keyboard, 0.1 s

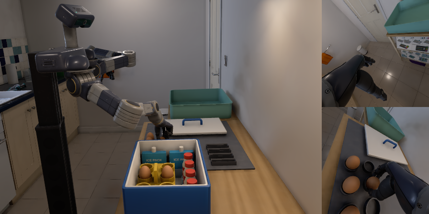R -16 569 1399, 0 100 0, 54 0 84, 36, tips 15 19 124, 24 71 125, 6 70 125, -10 40 65, -21 39 59. L -403 340 2038, 0 100 0, -58 0 -81, 96, tips 15 12 123, 21 -106 124, 4 -106 125, -13 -107 122, -28 -104 102. Base. Camera 612, -1 27 96, 100 4 0

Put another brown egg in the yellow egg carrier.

R> x16 index 0 -2 0 middle 0 -1 -1 ring 0 0 -1 little 0 1 -1
